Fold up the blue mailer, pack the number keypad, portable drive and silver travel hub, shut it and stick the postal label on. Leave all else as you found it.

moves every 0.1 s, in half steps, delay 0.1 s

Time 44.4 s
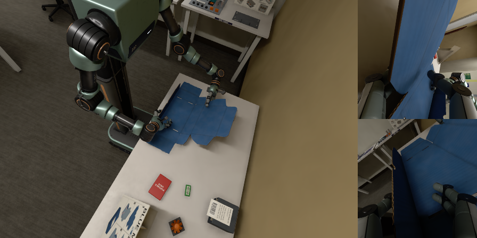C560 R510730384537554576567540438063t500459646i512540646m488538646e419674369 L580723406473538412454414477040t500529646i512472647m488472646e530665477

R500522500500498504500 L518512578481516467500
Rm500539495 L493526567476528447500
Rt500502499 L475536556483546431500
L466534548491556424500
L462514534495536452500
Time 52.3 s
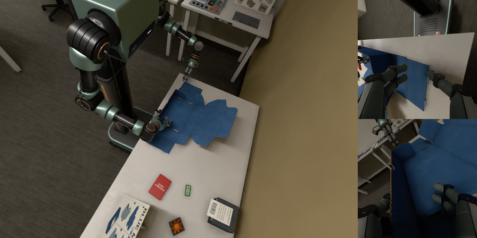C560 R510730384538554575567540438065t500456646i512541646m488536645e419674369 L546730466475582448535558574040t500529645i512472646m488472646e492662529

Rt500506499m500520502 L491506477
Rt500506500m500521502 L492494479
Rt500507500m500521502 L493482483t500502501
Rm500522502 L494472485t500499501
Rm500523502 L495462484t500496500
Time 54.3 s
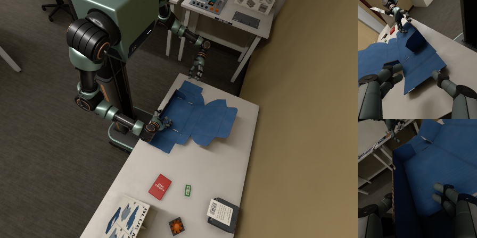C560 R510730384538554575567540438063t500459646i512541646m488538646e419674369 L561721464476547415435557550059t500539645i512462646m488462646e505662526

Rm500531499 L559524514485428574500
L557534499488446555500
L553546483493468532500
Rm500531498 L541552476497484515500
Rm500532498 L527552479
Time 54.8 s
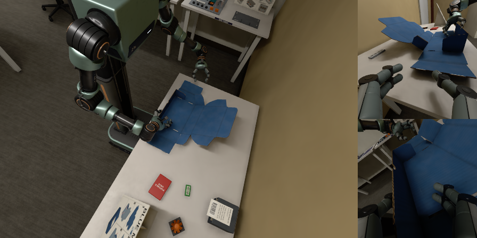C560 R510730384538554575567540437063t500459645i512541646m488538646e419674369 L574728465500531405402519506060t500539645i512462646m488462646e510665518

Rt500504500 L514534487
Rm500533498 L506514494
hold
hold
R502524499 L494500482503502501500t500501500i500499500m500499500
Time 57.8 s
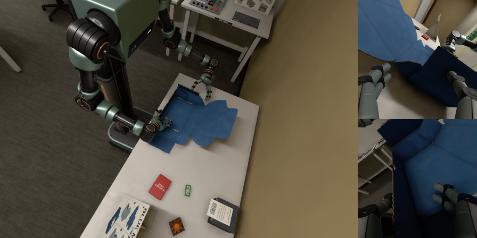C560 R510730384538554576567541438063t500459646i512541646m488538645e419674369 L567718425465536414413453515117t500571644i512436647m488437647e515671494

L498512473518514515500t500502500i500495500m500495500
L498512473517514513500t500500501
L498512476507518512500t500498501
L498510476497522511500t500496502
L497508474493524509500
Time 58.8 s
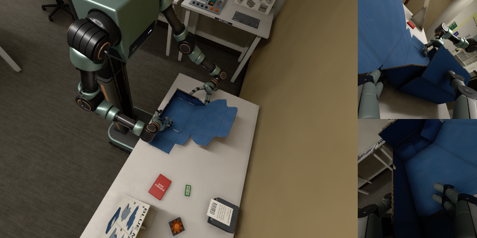C560 R511730384538554575567541438063t500459646i512541646m488538645e419674369 L563721415437532429430437534108t500562648i512436648m488439649e535661474

L497500499494494501500t500480500i500516501m500515501
Rm500536497 L496500498494494501500i500508499
Rt500503499 L496500498t500493499i500502499m500507499
L496500498t500497498i500500498m500505498
L496500498t500499498i500499498m500505498
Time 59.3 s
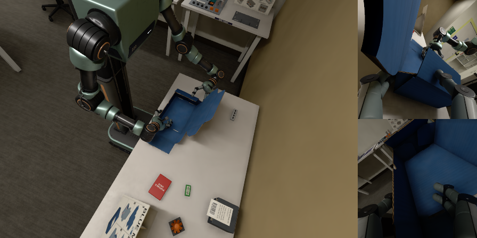C560 R511730384538554576567541438063t500460645i512541646m488539645e419674369 L562720416439528425429438535077t500546649i512453650m488449649e531664476

Rm500535497 L496498498t500497498i500503498m500509498
Rt500503500 L495496499499500498500t500495498i500505498m500510499
Lt500497500i500503500m500507500
Rt500503500m500535498 L496498500501498497500t500501501i500498501m500500501
L495498499t500498501i500501501m500503501
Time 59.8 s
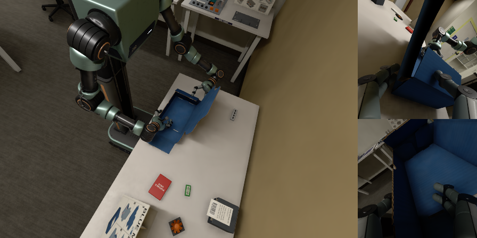C560 R511730384538554576567541438063t500459645i512541646m488538645e419674369 L561720416439528426429439535073t500543646i512456648m488450647e529666477

L495498499t500499500i500501500m500502500
Rt500503500m500534498 L495498499499500498500t500503499i500497498m500498499
L493496500t500496498i500503498m500504499
L493496500t500488498i500510499m500512500
L493496500t500478496i500518498m500521500
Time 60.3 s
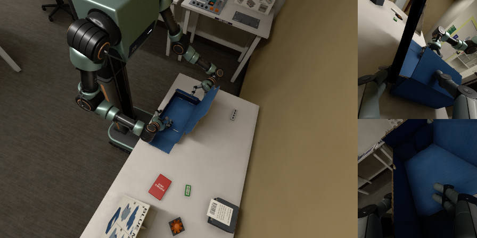C560 R511730384538554576567541438064t500459645i512541646m488538645e419674369 L560719416440529425428440535075t500542645i512454647m488445647e526667479

L495498499
L496498500499500498500t500480495i500517497m500523498
L495500499499494494500t500492498i500507499m500512499
L491506496497480483500t500504501i500496501m500499500
Rm500534498 L485510497494470474500t500504502i500496501m500499500
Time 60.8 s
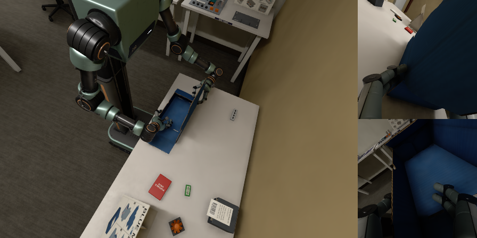C560 R511730384538553576567541438064t500458646i512541646m488538645e419674369 L559718416442530424426442535041t500524642i512473645m488457647e523669480

L487510501488482468500t500505502i500495501m500497500
L494512506483500463500t500503502i500499501m500501500
L502518508482514464500t500499501i500503500m500504500
Rm500532498 L502522511484520468500t500495499i500508499m500507499
L501518509491514480500t500494499i500509499m500507499
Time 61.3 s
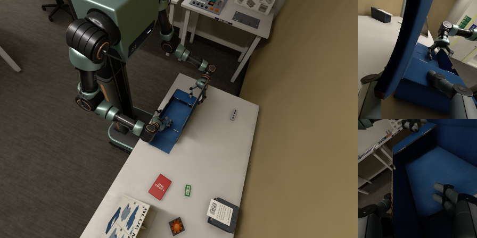C560 R511730384538553576567540438064t500458646i512541646m488538645e419674369 L557720416456533416411473536049t500528645i512466646m488457647e513673487

L501512506498506492500
Rm500532499 Lt500497500i500506499m500501500
Lt500499501i500505500
Rt500502499i500502500m500534498 L500512504502502499500t500500501i500504500m500499501
R499522498500498504500t500501500 L503512510507508496500i500503500m500498501
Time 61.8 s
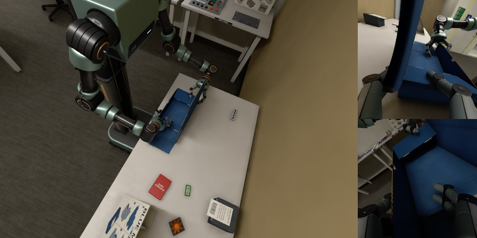C560 R511730384538553576567540438064t500458646i512541646m488538646e420674369 L557720417454534418411479541045t500527645i512468647m488461646e514672486

R496522500498496504500 L507514512512516493500m500498500
Rm500535497 L506512510510512494500t500501500
R499522498501498506500t500502500
hold
Rt500501500m500535497
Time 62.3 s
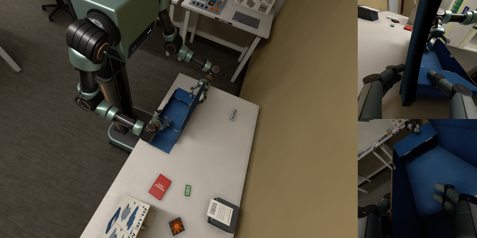C560 R510730384537554576569538439066t500457646i512542646m488539646e419674369 L558721418449540424414479546048t500529645i512468647m488459646e517672484

Lt500498500
L501514509t500495499i500506499m500503500
R499520498t500501499m500536496 L501516509t500491498i500509498m500506499
R491504496 Lt500490498i500510498m500507500
R482484490t500500499
R471462466t500499500 Lt500490498m500504500
R462450451499496498500m500517496 L501516509i500510498
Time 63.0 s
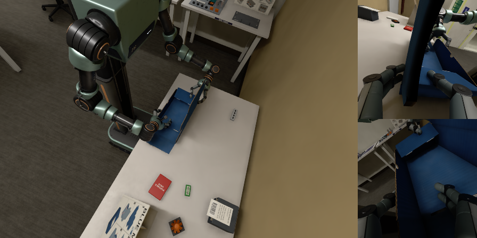C560 R508728384536554576569539439075t500458645i512542646m488557646e417673368 L558721418449539424414478546045t500528645i512469647m488463646e517672484

R464458463487480470500t500499501m500487502 Lt500489498
R476478486477464441500m500473504
R483490498471454427500m500473503
R485494502466452422500m500483501
R485494502465450421500m500492500
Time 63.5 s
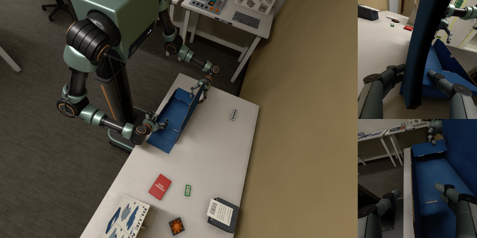C560 R500719376538552576589503454073t500457646i512542646m488551646e406668357 L558721417449540424414478546044t500528645i512470646m488464646e517672484

R484496500467450420500m500496500
R484496500467450420500
R484498496468452426500t500503500i500496500m500496500
R484516472479470452500t500511500i500488500m500488500
R490536450492488482500t500512500i500488500m500488500
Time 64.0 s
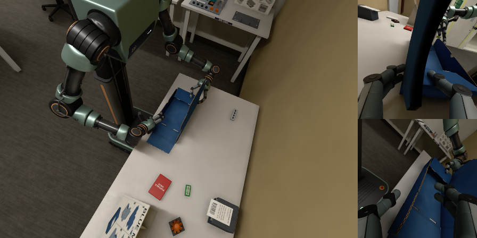C560 R495718375539547579570429508066t500458646i512541646m488541646e402664352 L558721418449540424414478546044t500528645i512470646m488464646e517672484

R519530445t500511500i500489500m500489500
R551512456t500504499i500497500m500497500
R570500477500500500500t500503500i500498500m500497500
R576498495t500503499i500499500
R574498515498494497500t500507498i500496499m500495499
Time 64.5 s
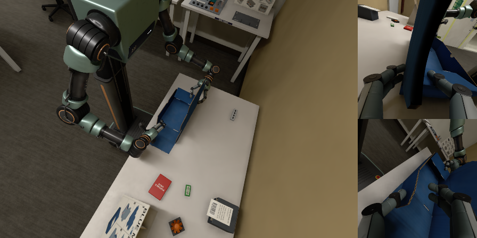C560 R503723364539546579567426510044t500469646i512530646m488530647e412668348 L558721417449540424414478546044t500528645i512470646m488464646e517672484

R567500535497488495500m500497499
R555498554496482493500t500506499i500496499m500497499
R538498566494478490500t500498502i500501501m500501501
R516498574495476487500t500496502 L499516510
R497498574495474487500t500495502
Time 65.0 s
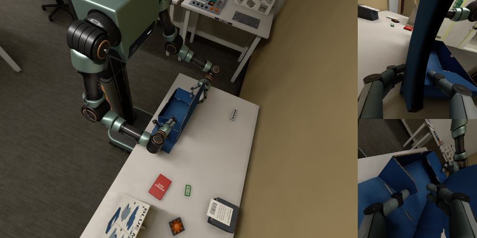C560 R519723376530547583559422522037t500473645i512527646m488527646e431676361 L558721418449540424414478546044t500528645i512470646m488464646e517672484

R480498565496476489500t500496501
R475498552497482490500
R481498532500490496500t500498500
hold
Rt500500499
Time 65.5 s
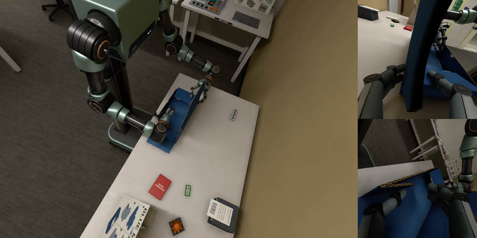C560 R514722389521546586548418533042t500469646i512528647m488528647e431677369 L558721418449540424414478546044t500528645i512470646m488464646e517672484

Rt500501499
hold
Rt500501500
Rt500501500
hold
Rt500501500
Rt500501500
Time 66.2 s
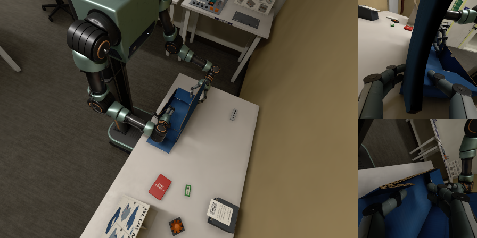C560 R514722389521546586548418532041t500470645i512528647m488528647e431677369 L558721418449540424414478546044t500528645i512470646m488464646e517672484

hold
Rt500501500
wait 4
R502502503
hold
R503500501
hold
hold
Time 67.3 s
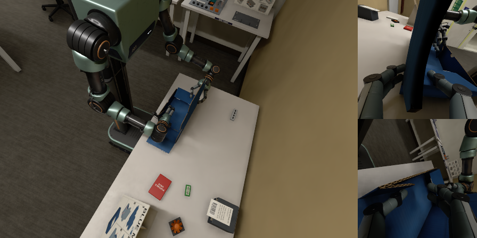C560 R514722389521546586548418532040t500471645i512528647m488528647e432677369 L558721418449540424414478546044t500528645i512470646m488464646e517672484

R520502458501516509500
R532502416503530517500t500499500
R508502398506536518500
R481502396507536517500
R493498405505522509500
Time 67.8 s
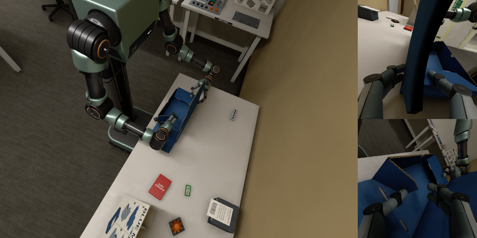C560 R517723372533547582562424519040t500471645i512528647m488528647e427674354 L558721418449539424414478546044t500529645i512470646m488464646e517672484

R524492410
R543490415498502501500
R541492420496498498500
R531496438490488478500
R519500461480476458500
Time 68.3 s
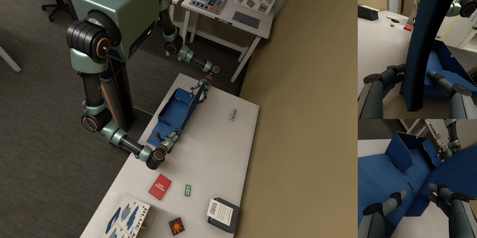C560 R523721348537547580562423515040t500471645i512528647m488528647e438670339 L558721418449540424414478546044t500528645i512470646m488464646e517672484

R509504481471468443500
R506506490465462432500
R505506493463460429500
R505506493465458428500
R505506493465460428500
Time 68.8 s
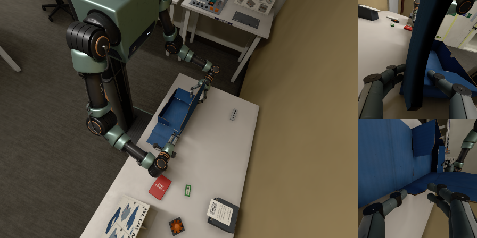C560 R525723343538547579510412547040t500471645i512528647m488528647e441669338 L558721418449540424414478546044t500528645i512470646m488464646e517672484

R509506495466460430500
R518504515474470448500
R522500538486484471500
R500496556499500498500
R473494565509512520500
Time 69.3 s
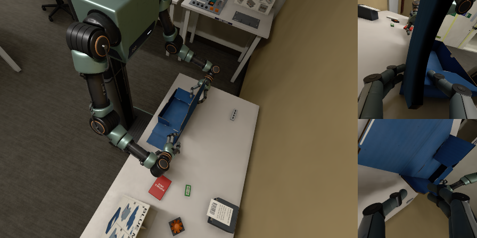C560 R529724346539546579453436561040t500471645i512528647m488528647e441671341 L558721418449540424414478546044t500528645i512470646m488464646e517672484

R467494570519524540500
R474492578524532549500t500501500
R496494584518530536500
R516498583508524514500
R540498576502520499500t500502500
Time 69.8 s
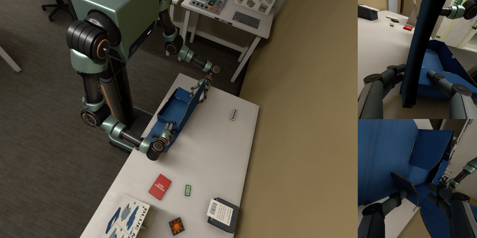C560 R523723363542547577487419557041t500470646i512528647m488528647e430674351 L558721418448540424414478547043t500528645i512471646m488464646e517671484

R555498563494516490500
R564500542489510485500
R559502521489506485500
R539502507
R515500503498502497500
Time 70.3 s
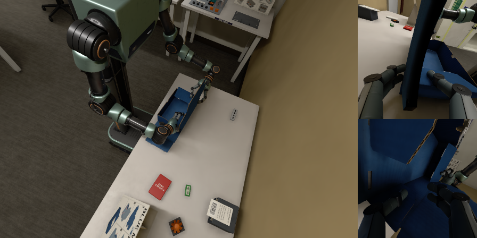C560 R538723377555547569488423562039t500472645i512528647m488528647e435677368 L559721418449540424414478546043t500528645i512470646m488464646e517671484

R504498500
Rt500499500
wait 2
R502498499499498498500
Rt500498501
hold
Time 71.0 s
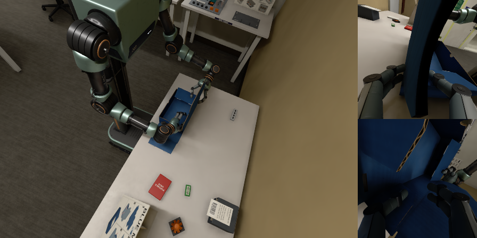C560 R538723377556547568488423563039t500472645i512528647m488528647e435677368 L559721418449540424414478545043t500528645i512470646m488464646e517672485

hold
Rt500498500
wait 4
R495498496501500502500t500498501
R460498484509496511500
R425498467514490520500
R421498440511482515500t500499500
R435498420502480508500t500501500
